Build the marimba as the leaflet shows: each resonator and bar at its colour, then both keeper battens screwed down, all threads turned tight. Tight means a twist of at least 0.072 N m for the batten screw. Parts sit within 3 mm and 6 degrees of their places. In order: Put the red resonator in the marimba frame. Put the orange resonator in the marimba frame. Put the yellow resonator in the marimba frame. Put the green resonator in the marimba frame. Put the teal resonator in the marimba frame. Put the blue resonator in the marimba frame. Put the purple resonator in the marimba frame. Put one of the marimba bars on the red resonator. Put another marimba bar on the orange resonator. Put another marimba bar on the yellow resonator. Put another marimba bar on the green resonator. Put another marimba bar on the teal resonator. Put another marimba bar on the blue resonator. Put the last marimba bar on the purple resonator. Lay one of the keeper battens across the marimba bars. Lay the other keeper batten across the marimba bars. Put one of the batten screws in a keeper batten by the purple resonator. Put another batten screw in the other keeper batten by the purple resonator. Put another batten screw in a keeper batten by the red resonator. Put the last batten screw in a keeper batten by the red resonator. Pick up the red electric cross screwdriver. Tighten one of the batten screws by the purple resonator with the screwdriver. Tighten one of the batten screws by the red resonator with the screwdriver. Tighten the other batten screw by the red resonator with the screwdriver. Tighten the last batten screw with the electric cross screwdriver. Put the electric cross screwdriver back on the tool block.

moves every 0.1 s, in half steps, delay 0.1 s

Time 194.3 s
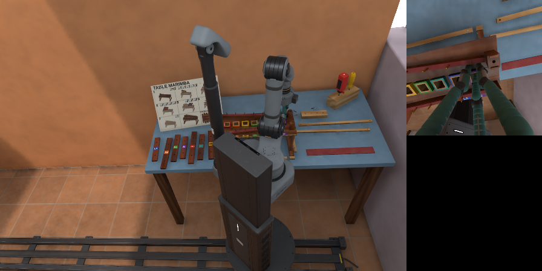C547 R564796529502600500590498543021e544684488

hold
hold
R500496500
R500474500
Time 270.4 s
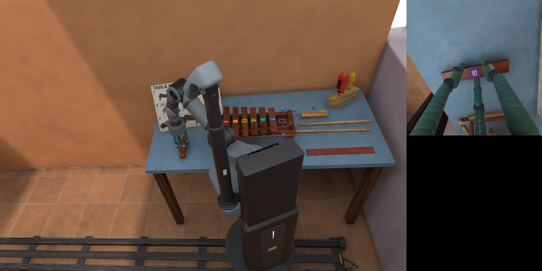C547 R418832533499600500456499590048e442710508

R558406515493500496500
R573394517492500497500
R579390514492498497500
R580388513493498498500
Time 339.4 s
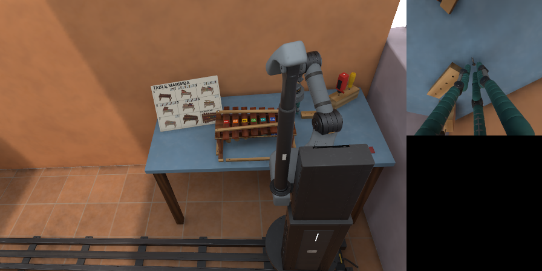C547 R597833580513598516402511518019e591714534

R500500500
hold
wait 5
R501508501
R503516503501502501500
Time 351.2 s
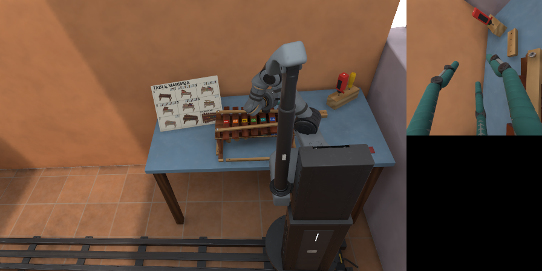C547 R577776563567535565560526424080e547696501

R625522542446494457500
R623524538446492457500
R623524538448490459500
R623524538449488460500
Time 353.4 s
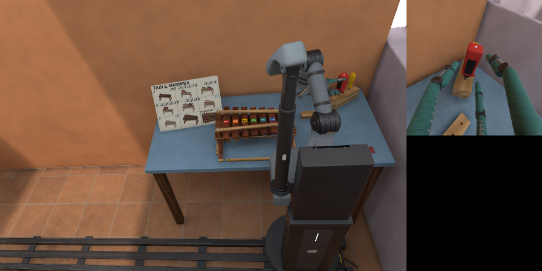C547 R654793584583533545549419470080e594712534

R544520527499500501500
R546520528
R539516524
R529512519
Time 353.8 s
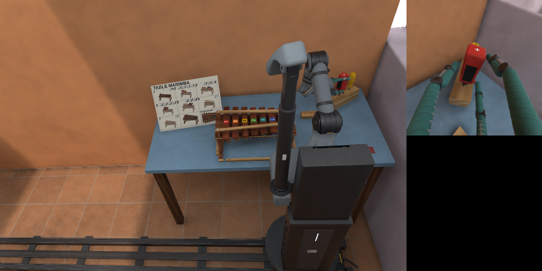C547 R664797589583534545550419470080e601717536

R515506510
R506502503
hold
hold
hold
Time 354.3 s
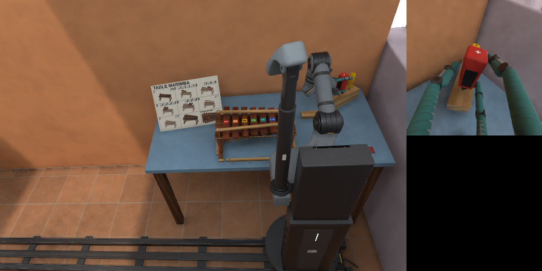C547 R666798591582534545550419470080e603718537

R500500500500500500460
R500500500500500500460
R500500500500500500460
R500500500500500500460
R500500500500500500460
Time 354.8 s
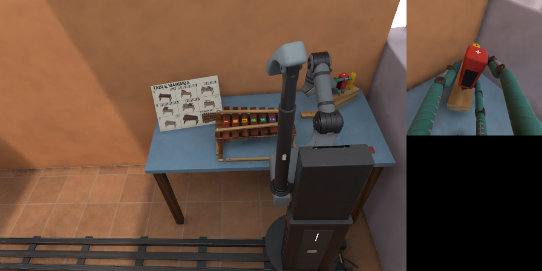C547 R666798591582534545550419470063e603718537

R500500500500500500460
R500500500500500500490
R500500500500500500490
R500500500500500500490
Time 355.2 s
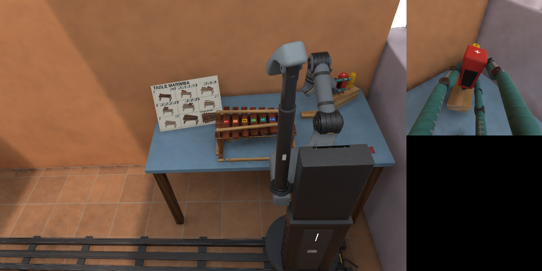C547 R666798591582534545550419470060e603718537

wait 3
R500496500
R500480500
R500456500
R499432499
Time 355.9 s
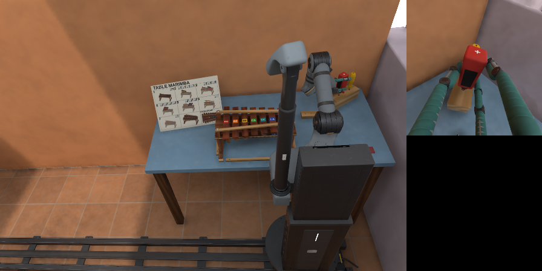C547 R666795591582535545550419471060e603714534

R494418497
R483420488501504499500
R465428475500508497500
R435438454499514496500
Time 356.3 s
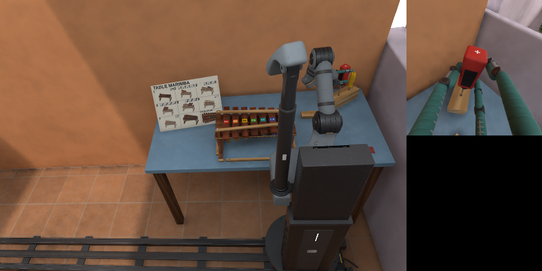C547 R663779589583534544549419470060e599702525

R413448433500518494500
R404452423499520493500
R404454420499520493500
R405454419499518496500
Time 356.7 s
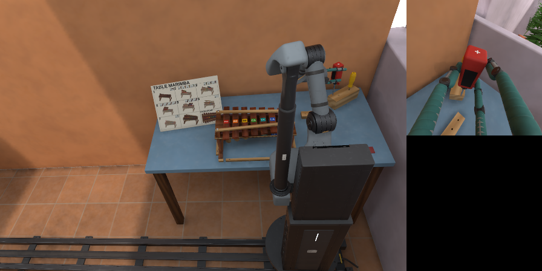C547 R645768575589532533543417465060e583695517

R405454419499518496500
R405454416499516496500
R405456416500514494500
R407456415502512496500
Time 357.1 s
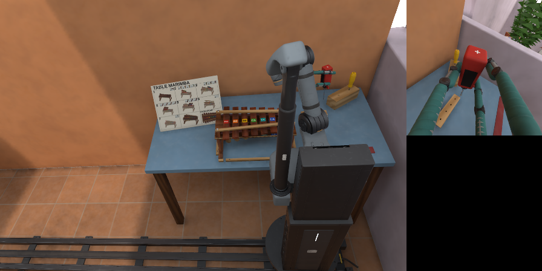C547 R624758559592530523537416462060e569690507

R408458413500510497500
R410460409499510499500
R411460408500508500500
R411460408503506500500
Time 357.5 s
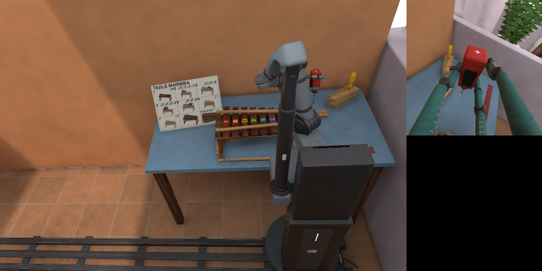C547 R603750540594530517535415459060e560686494

R413462406503504500500
R415464407501502501500
R420468411503502503500
R433476420503502503500
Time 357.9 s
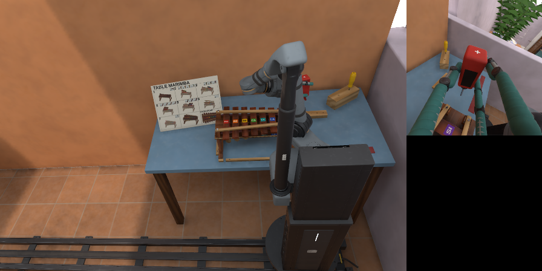C547 R584742521593533517537417458059e555684481

R447488435501500501500
R470506462
R491520487501502499500
R500518500
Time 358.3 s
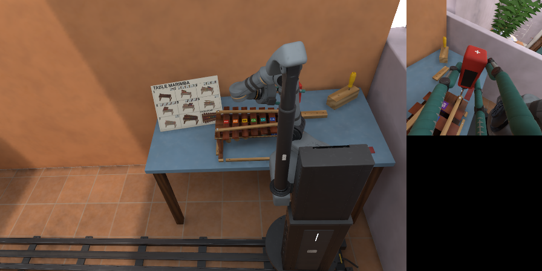C547 R575741510592534517538418457059e550684477

hold
hold
R500498497
hold
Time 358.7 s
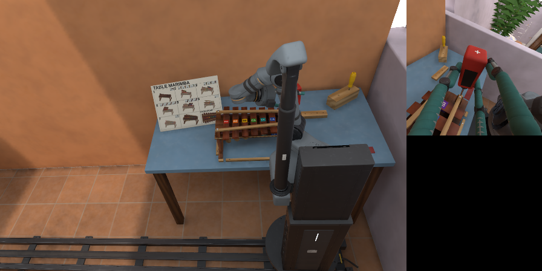C547 R575743510593534517538418457059e550684478

hold
hold
hold
R499502499
R499504499
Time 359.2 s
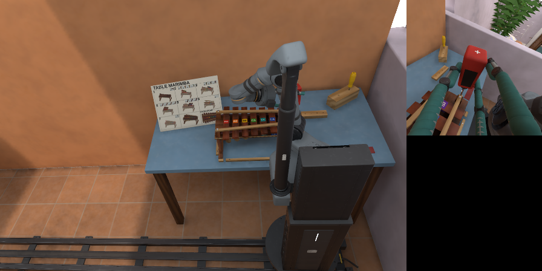C547 R575743510593534517538418456059e550684478

R497506500
R500508500
R500508500
R500508500
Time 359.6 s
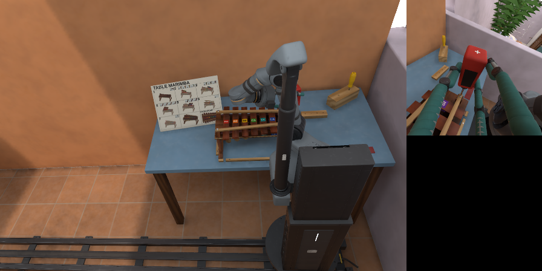C547 R575745510593534517538418456059e549684478

R500508500
R501510499
hold
R503510503
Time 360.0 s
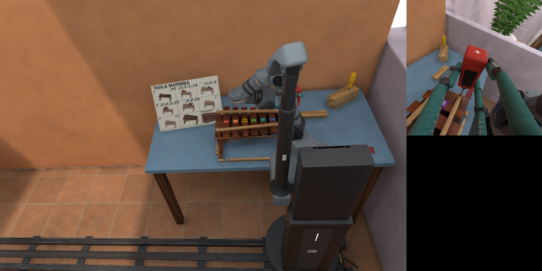C547 R574745509593533518538419455059e548684479

hold
hold
hold
R503510503
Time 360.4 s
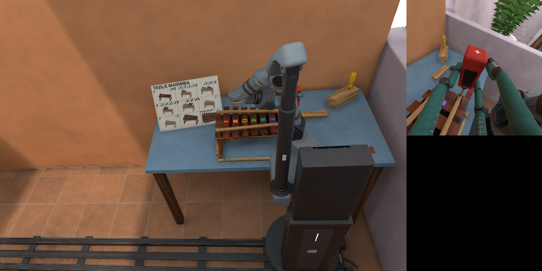C547 R574745509593533518538419456059e548684479

hold
hold
R503510503
hold
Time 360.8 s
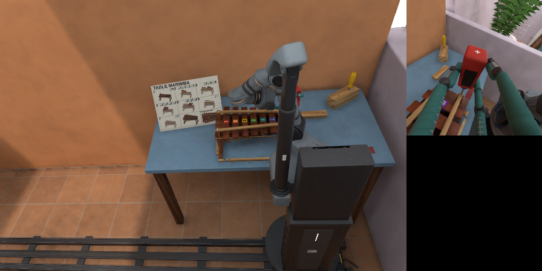C547 R574745509593533518538419456059e548684479

hold
R503510503
hold
hold
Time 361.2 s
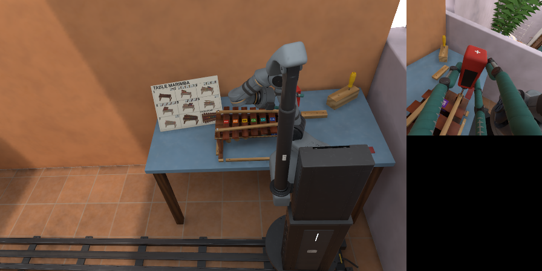C547 R574746509593533518538419456059e548684479

hold
hold
R503510503
hold
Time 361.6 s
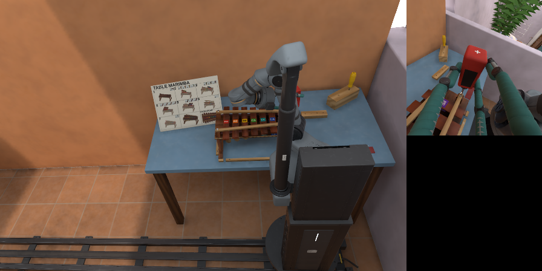C547 R574746509593533517538419456059e547684479

hold
hold
hold
hold
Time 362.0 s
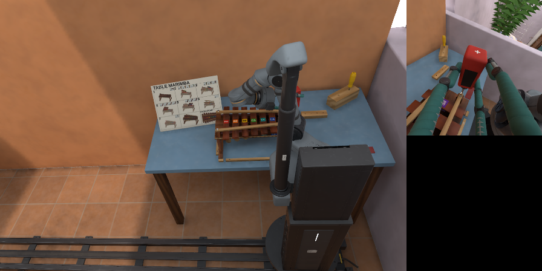C547 R574746510593533517538419456059e547684479

hold
R504508502
hold
R503508500
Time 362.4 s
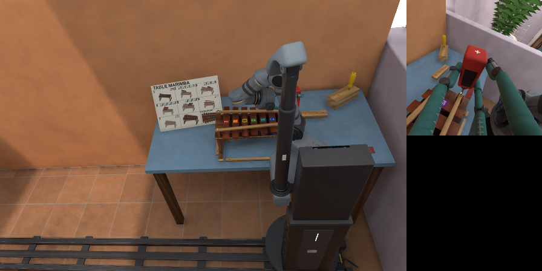C547 R574746510592534518538419456060e548684479

hold
hold
hold
hold
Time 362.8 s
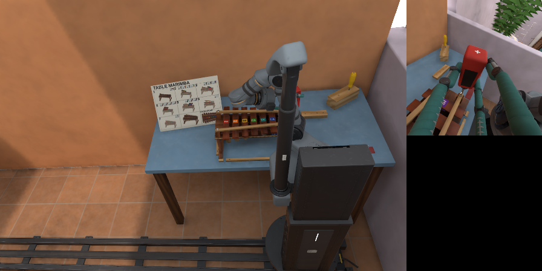C547 R574746510592533519538418457059e548684478

hold
hold
hold
hold
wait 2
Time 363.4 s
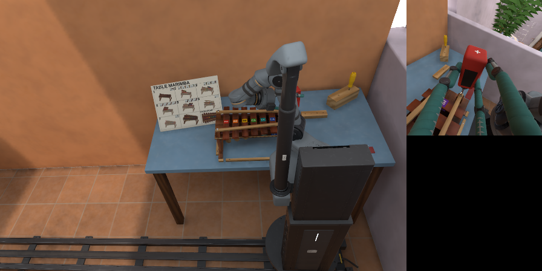C547 R574746510592533519538419457059e548684478

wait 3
R504504502499500501500
R504500502499494501500
R504496502
R500490500499496499500
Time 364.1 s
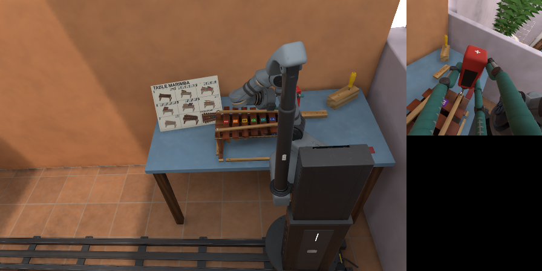C547 R575746510591534521540419458059e550684477

R500482500
R497480500
R490478501500496500500
R476478503500490500500
